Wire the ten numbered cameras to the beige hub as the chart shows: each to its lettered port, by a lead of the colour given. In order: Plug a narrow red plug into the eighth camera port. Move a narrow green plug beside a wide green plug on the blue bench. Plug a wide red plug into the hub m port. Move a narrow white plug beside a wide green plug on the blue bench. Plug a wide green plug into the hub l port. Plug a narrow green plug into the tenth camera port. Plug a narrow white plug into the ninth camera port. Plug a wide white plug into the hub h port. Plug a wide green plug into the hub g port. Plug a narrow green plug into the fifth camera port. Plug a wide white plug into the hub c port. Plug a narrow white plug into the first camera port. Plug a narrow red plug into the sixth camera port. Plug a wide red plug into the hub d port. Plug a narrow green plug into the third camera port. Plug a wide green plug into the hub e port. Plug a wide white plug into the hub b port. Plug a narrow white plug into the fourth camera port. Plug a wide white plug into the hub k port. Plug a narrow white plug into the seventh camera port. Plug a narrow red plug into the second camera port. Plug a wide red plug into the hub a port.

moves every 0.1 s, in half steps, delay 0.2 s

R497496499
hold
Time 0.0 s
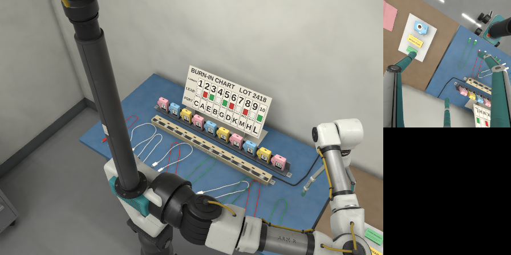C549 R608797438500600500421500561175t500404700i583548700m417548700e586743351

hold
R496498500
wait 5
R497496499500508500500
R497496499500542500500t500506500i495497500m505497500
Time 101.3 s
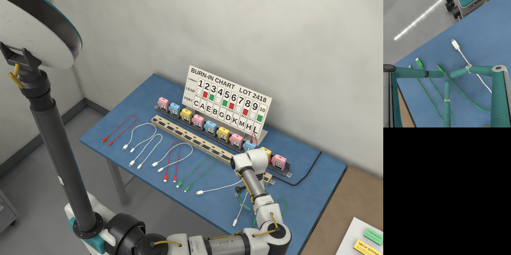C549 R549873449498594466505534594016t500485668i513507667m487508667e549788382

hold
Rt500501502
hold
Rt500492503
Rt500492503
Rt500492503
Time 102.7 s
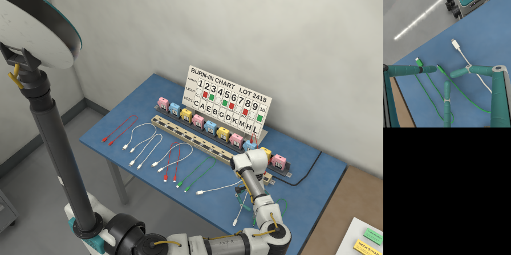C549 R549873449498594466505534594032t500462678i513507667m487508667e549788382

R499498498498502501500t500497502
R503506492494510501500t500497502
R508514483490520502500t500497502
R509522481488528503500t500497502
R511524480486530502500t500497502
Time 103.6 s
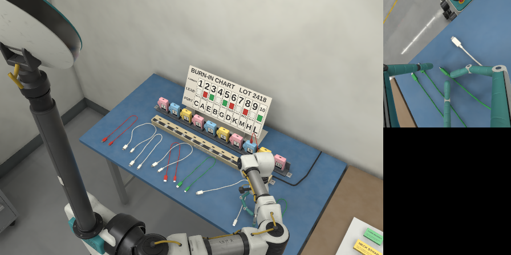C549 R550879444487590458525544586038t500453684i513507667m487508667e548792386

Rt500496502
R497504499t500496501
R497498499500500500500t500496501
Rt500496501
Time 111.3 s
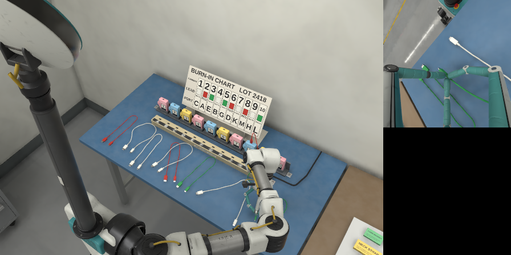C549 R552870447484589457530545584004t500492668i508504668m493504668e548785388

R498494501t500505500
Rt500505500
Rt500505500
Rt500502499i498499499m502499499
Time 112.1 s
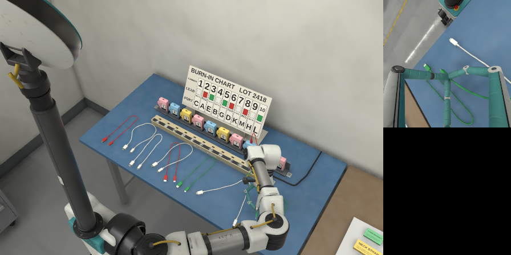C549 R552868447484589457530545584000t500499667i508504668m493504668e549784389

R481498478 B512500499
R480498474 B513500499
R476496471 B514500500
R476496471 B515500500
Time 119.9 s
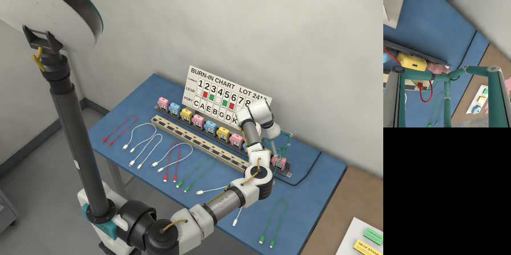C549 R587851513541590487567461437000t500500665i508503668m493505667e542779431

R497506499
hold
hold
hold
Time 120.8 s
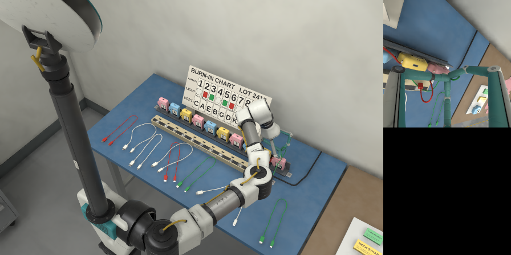C549 R587851513541590487567461437000t500500665i508503668m493505667e542779431

R498494496528504503500
R498494496528504503500
R497496497521504502500
R497498499
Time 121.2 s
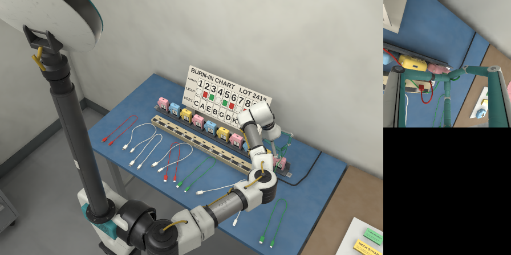C549 R588851513539592497566469432000t500500665i508503668m493505667e548779423

R498502501
R496506502
R496508500t500505498i490496494m509494495
R496508500t500506497i489495493m510493494
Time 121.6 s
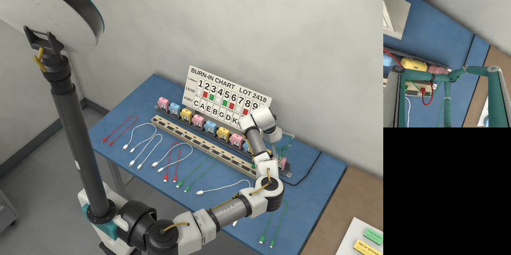C549 R588851514539592503566475429000t500500665i508503668m493505667e549779420

hold
hold
hold
R498506495493500499500
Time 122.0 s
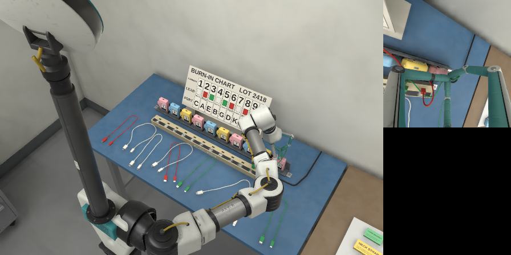C549 R587851514539592503565475429000t500500665i508503668m493505667e549780420

R499506492488498497500
R499506492480498494500
R500506491474498490500
R499506492468498488500
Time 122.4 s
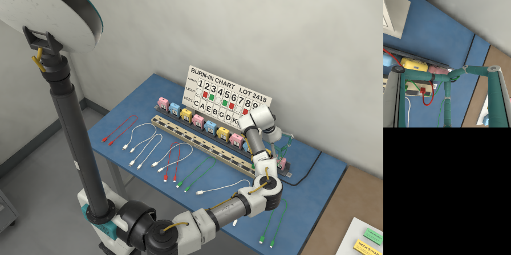C549 R588851513540591498566469431000t500500665i508503668m493505667e548779423

R498506490463498486500
R497506493462498484500
R498506495462498484500
R497500497465498485500t500505497i490497495
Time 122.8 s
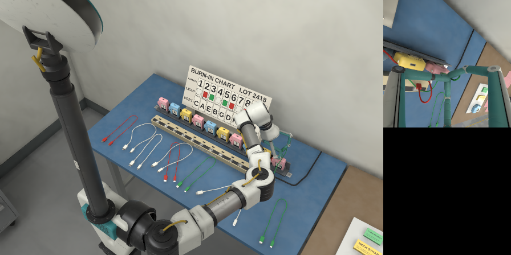C549 R588852511546587483564454439000t500501665i508502667m494505667e540780434

R497494497468498488500
R497494497478498490500
hold
hold
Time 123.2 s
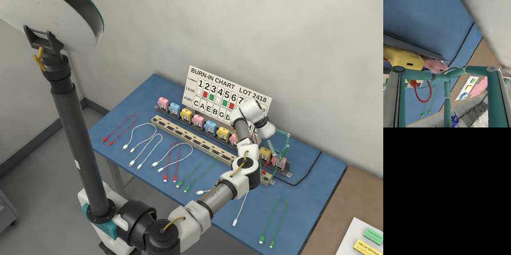C549 R589852510553577466560437451000t500500665i507501667m494505667e530782445

hold
Rt500501500i495500498m504496498
Rt500499500i497501499m502498499
Rt500499500i497502499
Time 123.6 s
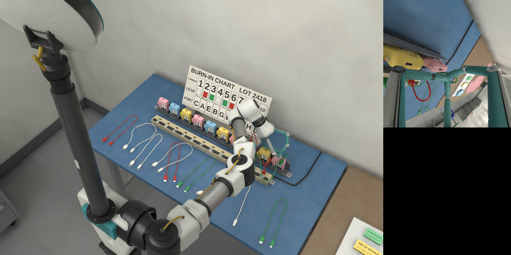C549 R589852509555576464559435453000t500500665i507501667m494505667e529783446

hold
hold
hold
hold
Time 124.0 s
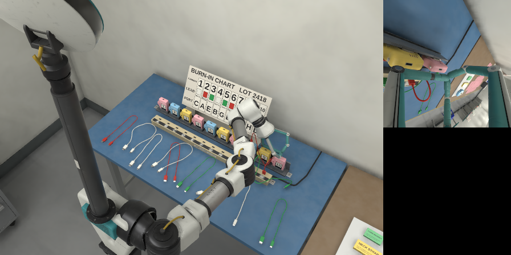C549 R589852509555576464559435453000t500499665i508503668m493505668e529783446

R494496496t500499500m503499498
hold
R497496497i497501499m502499499
Rm502499499
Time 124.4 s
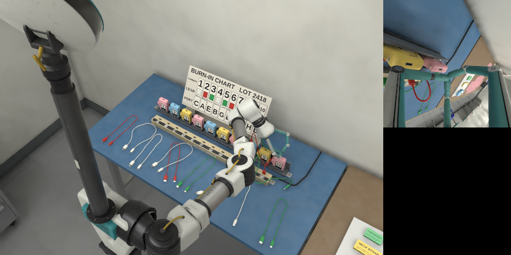C549 R589852509555575464559435453000t500499665i508503668m493505667e530783445

hold
R496480495502498504500
R493448490502494510500e527462473
R496424482505488517500e550444454
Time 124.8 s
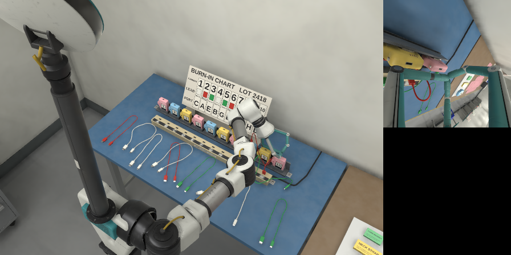C549 R589851509555576464560435453000t500499665i508503668m493505668e530782445

R498422477509480525500
R501434473509476531500
R504440470511476535500
R506446464511476535500
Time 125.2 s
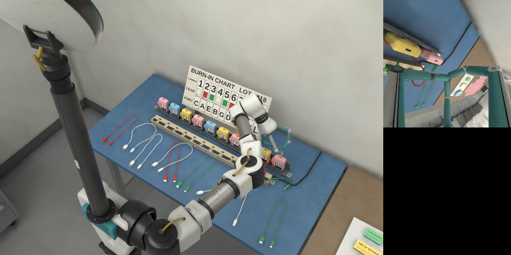C549 R588839506547584473572446458000t500498665i508503668m493505668e541772434

R508450457511476535500
R510458452511476535500
R512464449511476535500
R514472443511474535500
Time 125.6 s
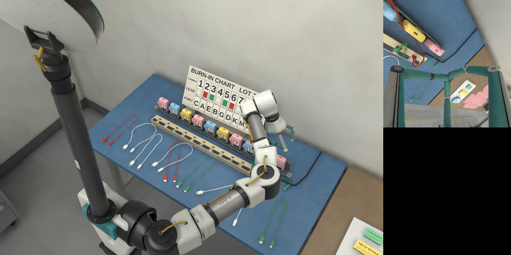C549 R589832500532594485588465467000t500498665i508503668m493505668e550768420

R515480441511474535500e529492431
R517486440511474535500
R516492443511476535500
R512496453508480529500
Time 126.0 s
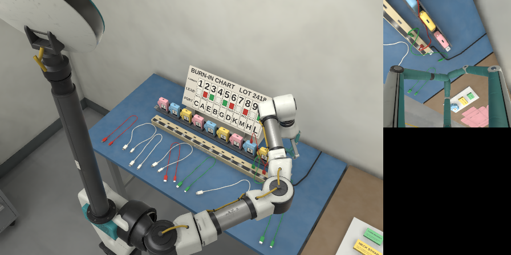C549 R591828491512599496597487480000t500498665i508503668m493505668e555766406

R506498473505488517500
R500498489
hold
hold
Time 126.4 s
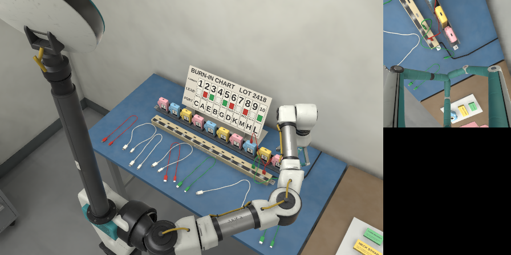C549 R592828485500600500599500489000t500498665i508503668m493505668e557767400

hold
Rt500497504i500503503m499501503
Rt500479520i515511520m484510520
Rt500442534i545528532m455527532
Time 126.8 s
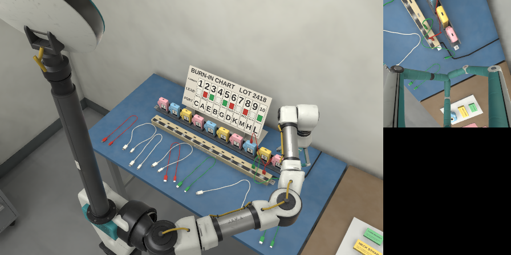C549 R592828485500600500599500489003t500496668i509505670m492505670e557767400

Rt500419527i559534527m440534527
Rt500432510i551529511m449529511
Rt500465499
Rt500489498i516509497m485509497
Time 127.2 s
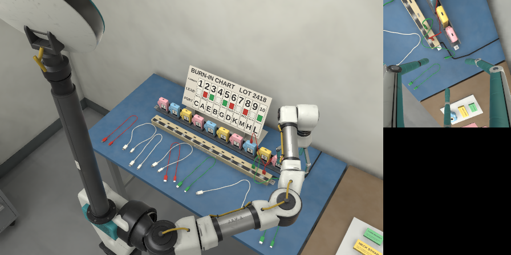C549 R592828485500600500599500489151t500414701i569540702m431540702e557767400

Rt500498500i508504498m492504498
hold
R497496499500480500500t500507501i495497500m505497500
R497496499500444500500t500513500i490494500m510494500
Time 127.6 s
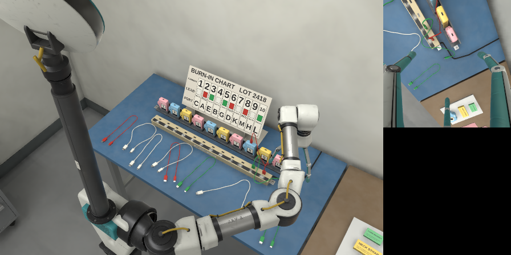C549 R592828485500600500599500490175t500403699i584548700m417548700e557767400

R497498499500414500500i491494500m509494500
R496498500500398500500t500510499i491495499m509495499e500500509
R496496500500392500500t500512500i491495500m509495500
R496496500500392500500t500512500i490495500m510495500
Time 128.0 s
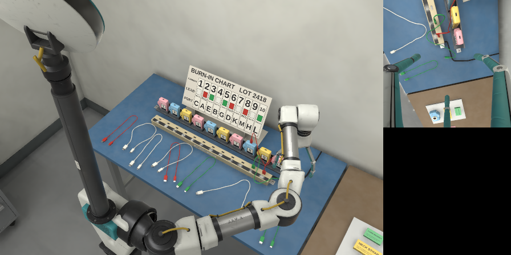C549 R592829485499600500595501532152t500417699i572541700m428541700e557767400

R497496499500392500500t500513500i490494500m510494500
R497498499500392500500t500512500i491494500m510494500e499500507
R497496499500392500500t500512500i490494500m510494500
R496496500500392500500t500512500i490494500m510494500
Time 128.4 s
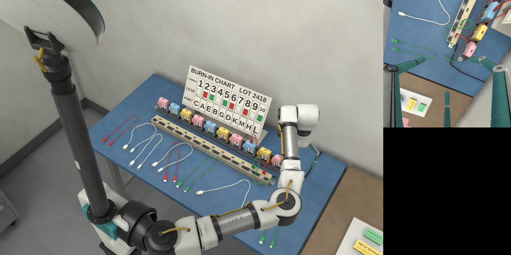C549 R592828485499600500554501584121t500435699i559534700m442534700e557767400

R496498500499392498500t500512500i490495500m510494500
R496498500499392498500t500512500i490494500m510494500e499500503
R496496500500392500500t500512500i490494500m510494500
R497496499500392500500t500512500i490494500m510494500
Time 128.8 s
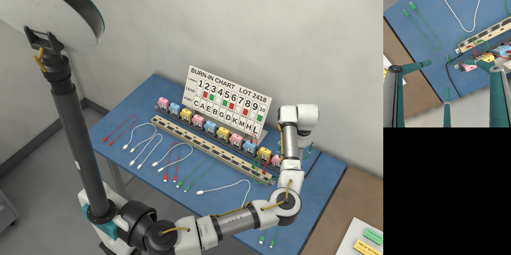C549 R592829485500600499489501599091t500451699i546527700m454526700e557767400

R497500499500412500500t500512500i490494500m510494500
R497506499500446500500t500512500i489494500m510494500
R496510500t500512500i489494500m511494500
R496512500t500512500i489494500m511494500
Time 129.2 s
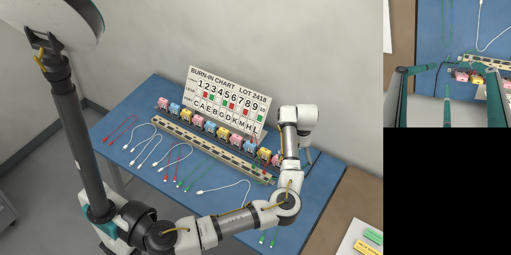C549 R592829485500600500438500578056t500469700i532518700m469518700e557768400

R496514500t500512500i489494500m511494500
R497514499t500505500i489494500m511494500
R497512499t500505500i495497500m505497500
R497512499t500503500i495497500m505497500
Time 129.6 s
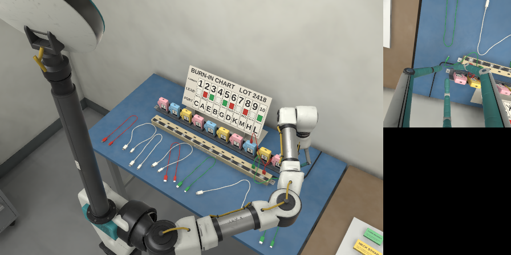C549 R592832485500600499437500578027t500481700i518510700m483510700e557769400

R496512500t500504499i495497498m505497498
R496512500t500512496i484491494m515491494e499502498
R496512500t500502499i497498499m503498499
R497512499t500506498i493496498m507496498
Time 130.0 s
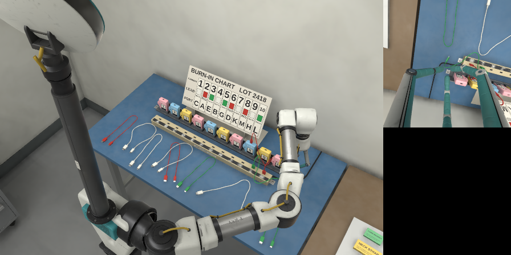C549 R592835485500600500437500578004t500491697i507504696m493504696e557770400

R496512500t500493503i508504504m492504504
R497514499t500495502
R496514500
R497514499
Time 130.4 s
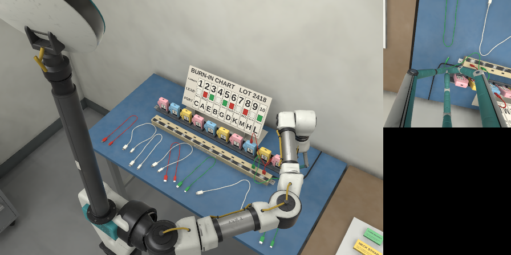C549 R592837485500600500437500578015t500486699i512506699m488506699e557771400

R496512500m500501500
R496512500
R496512500
R497514499
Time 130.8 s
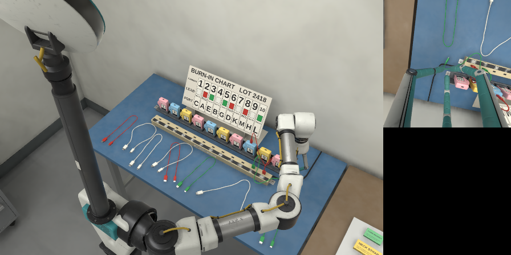C549 R592840485500600500437500578018t500484699i514507700m486508700e558772399

R497514499
R496512500
R496512500
R496512500
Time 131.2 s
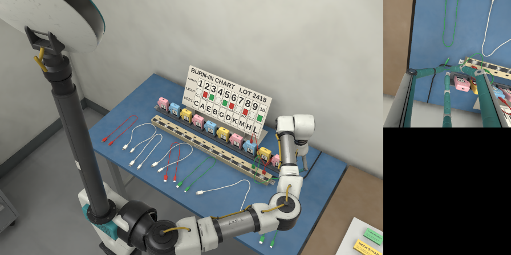C549 R592843485500600500437500578018t500484699i514507700m486508700e558773399

R496518500
R497526499502500499500
R497532499
R497534499
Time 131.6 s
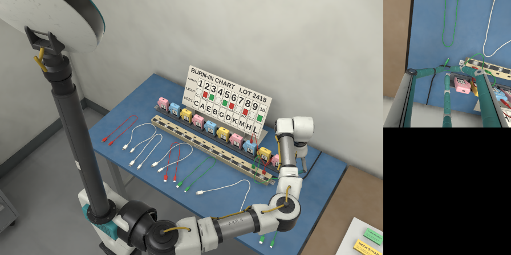C549 R592848485500600500437500578018t500484699i514507700m486508700e558775399

R496534500
R496536500
R497536499
R497536499e498514510
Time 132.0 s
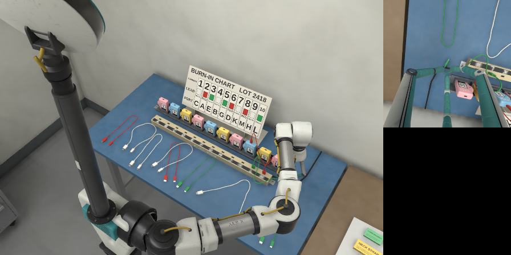C549 R592854485500600500437500578018t500484699i514507700m486508700e557778399

R497536499e498514510
R497534499e498516510
R497536499e497518508
R497536499
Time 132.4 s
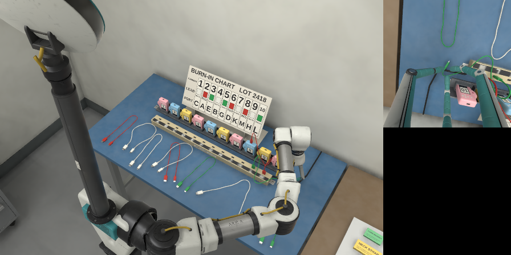C549 R592861485500600500437500578018t500484699i514507700m486508700e557781399

R496536500
R496534500
R496528500
R497516499
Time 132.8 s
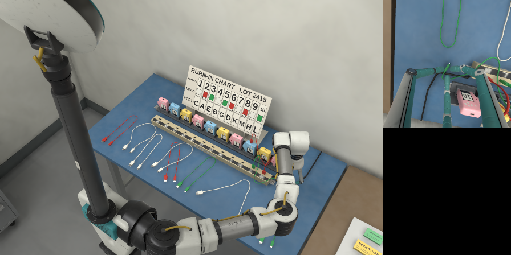C549 R592868485500600500437500578018t500484699i514507700m486508700e557784400

hold
hold
hold
hold
R496508500
